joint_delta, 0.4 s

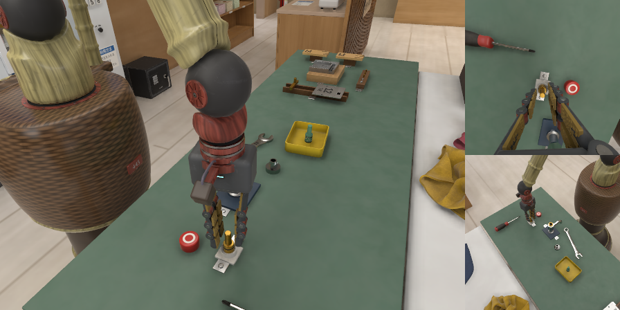R joints 20 22 35 92 0 32 -116, 545 -189 876, -1 0 -100, -99 -10 1, 27. Torso joints 260. Camera 695 -522 1302, -31 76 -58, 94 35 -4

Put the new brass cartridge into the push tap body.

R500500501500500498500473
